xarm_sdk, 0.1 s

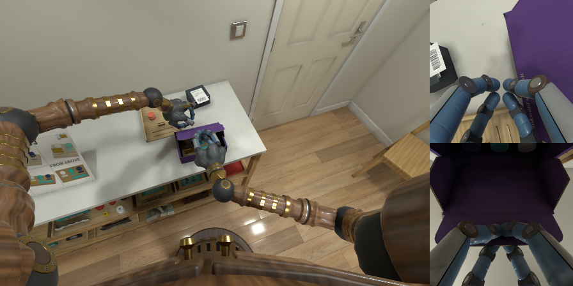R 572 18 220, 95 24 -18, -5 72 69, 5, tips 0 -11 177, 11 -2 178, -2 13 179, -14 2 178. L 743 82 116, 24 -43 -87, -76 -64 10, 14, tips 0 17 179, 17 0 179, 0 -17 179, -17 0 179. Base. Camera 105 -5 920, 52 -4 -85, -8 -100 0
right.set_servo_cartesian([572.3, 17.6, 220.0, 104.8, 44.1, 114.6])
right.set_gripper_position(21)
right.move_thumb(0.0, -11.2, 177.4)
right.move_index(11.0, -1.9, 178.3)
right.move_middle(-2.4, 13.3, 178.8)
right.move_ring(-13.5, 2.0, 178.4)
left.set_servo_cartesian([742.5, 82.2, 115.7, 173.3, -29.0, -46.9])
left.set_gripper_position(62)
left.move_thumb(0.0, 17.1, 178.9)
left.move_index(16.7, 0.2, 179.0)
left.move_middle(0.0, -16.8, 178.6)
left.move_ring(-16.9, -0.5, 179.1)
base.move(0.0, 0.0, 0.0)

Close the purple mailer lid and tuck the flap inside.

right.set_servo_cartesian([576.2, 19.7, 222.8, 95.2, 44.6, 108.4])
right.set_gripper_position(0)
right.move_thumb(0.0, 0.2, 170.8)
right.move_index(-8.0, 2.1, 166.3)
right.move_middle(1.6, -8.7, 164.8)
right.move_ring(4.9, -0.6, 167.1)
left.set_servo_cartesian([749.4, 55.3, 104.5, 170.0, -28.8, -47.3])
left.set_gripper_position(61)
left.move_thumb(0.0, 16.7, 179.5)
left.move_index(16.4, 0.5, 179.1)
left.move_middle(0.0, -17.3, 178.9)
left.move_ring(-17.2, -0.5, 179.2)
base.move(0.0, -0.1, 0.0)
